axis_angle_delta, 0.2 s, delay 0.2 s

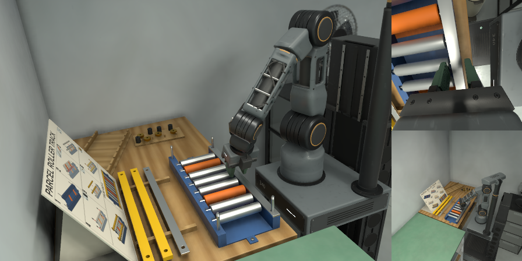R 300 -6 58, 0 -38 -93, -100 0 0, 33. Base. Camera 691 813 616, -28 -86 -42, -94 34 -8

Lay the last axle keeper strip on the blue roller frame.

position: 3.0 0.0 2.8
